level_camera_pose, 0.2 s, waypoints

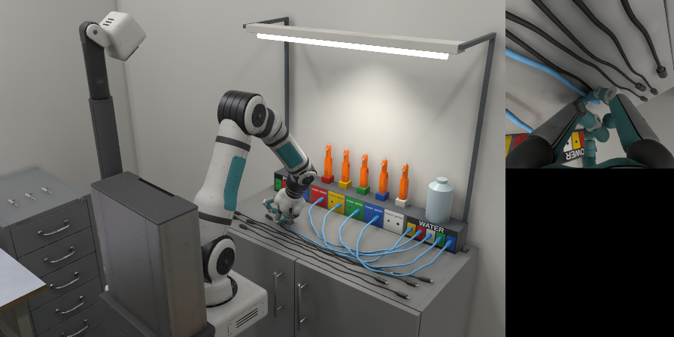R 74 860 1548, -25 89 38, -50 -45 74, 39, tips 0 28 100, 9 -1 144, 16 22 108, -16 22 108, -12 -2 146. Base. Camera 875, -1 39 92, 100 3 0
R518715637475589538450455574039t500500500i500500500m500500500r500500500l500500500 B500500500

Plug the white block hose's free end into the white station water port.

R518716637475589537450455574039i479504483l521505484
